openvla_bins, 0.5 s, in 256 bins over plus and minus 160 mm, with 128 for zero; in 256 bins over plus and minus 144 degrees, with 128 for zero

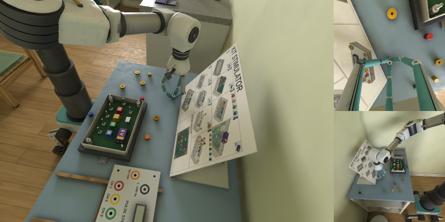R 29 -66 733, -8 62 78, -51 -70 50, 8, tips 0 -9 198, 9 5 199, -10 6 199. Base. Camera 557, 8 -62 -78

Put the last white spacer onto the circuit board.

92 144 52 128 127 127 0 128 128 128 127 129 128 128 128 128 128 128 128
